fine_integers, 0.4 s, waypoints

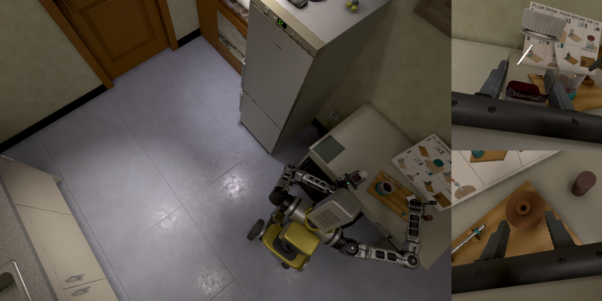R 567 -469 92, 53 -33 -78, -53 -85 -1, 54. L 492 -114 133, 91 -42 3, -42 -91 0, 55. Base. Camera -333 283 1679, 27 23 -94, 62 -79 -1
56730,-46923,9246,26989,-7761,9531,5445,49218,-11410,13273,19558,-4304,20085,5452,0,0,0

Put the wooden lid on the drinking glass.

60876,-48595,4631,26977,-7443,9855,5445,49233,-11410,13324,19552,-4303,20088,4450,1,0,0
